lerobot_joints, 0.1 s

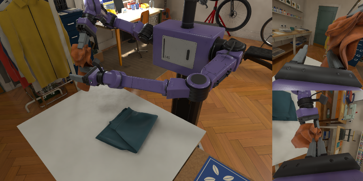R joints 148 80 65 118 -57 -83 134, 508 -297 1262, 67 25 -69, 65 24 72, 8. L joints 81 0 93 70 -135 0 -144, 573 -282 1158, 35 -94 0, -94 -35 0, 66. Torso joints 791. Base. Camera 904 400 1567, -58 -54 -60, -65 76 -5
{"right_j1.pos": 147.8, "right_j2.pos": 80.2, "right_j3.pos": 64.8, "right_j4.pos": 118.2, "right_j5.pos": -57.5, "right_j6.pos": -82.8, "right_j7.pos": 133.7, "right_grip.pos": 8, "left_j1.pos": 81.4, "left_j2.pos": -0.1, "left_j3.pos": 93.0, "left_j4.pos": 69.7, "left_j5.pos": -134.9, "left_j6.pos": 0.2, "left_j7.pos": -144.4, "left_grip.pos": 70, "t1.pos": 790.5, "forward.pos": 0.0, "left.pos": 0.0, "turn_left.pos": 0.0}

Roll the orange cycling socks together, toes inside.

{"right_j1.pos": 147.8, "right_j2.pos": 80.3, "right_j3.pos": 64.8, "right_j4.pos": 118.3, "right_j5.pos": -57.6, "right_j6.pos": -82.7, "right_j7.pos": 133.7, "right_grip.pos": 5, "left_j1.pos": 81.4, "left_j2.pos": -0.1, "left_j3.pos": 93.1, "left_j4.pos": 69.7, "left_j5.pos": -134.9, "left_j6.pos": 0.2, "left_j7.pos": -144.5, "left_grip.pos": 70, "t1.pos": 790.5, "forward.pos": 0.0, "left.pos": 0.0, "turn_left.pos": 0.0}
